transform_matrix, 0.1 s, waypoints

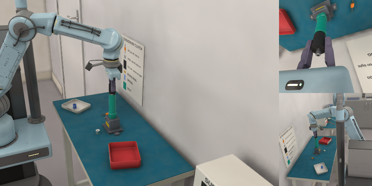R 287 468 201, 0 -1 -100, -99 15 0, 26. Base. Camera 1323 72 669, -81 42 -41, 44 90 3
matrix: -0.153 -0.988 -0.003 0.287 -0.988 0.153 -0.007 0.468 0.007 0.002 -1.000 0.201; gripper: 0.026
base: 0.000 0.000 0.000

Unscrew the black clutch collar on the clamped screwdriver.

matrix: 0.637 -0.771 -0.014 0.291 -0.771 -0.637 -0.003 0.457 -0.007 0.013 -1.000 0.204; gripper: 0.001
base: 0.001 0.000 0.000
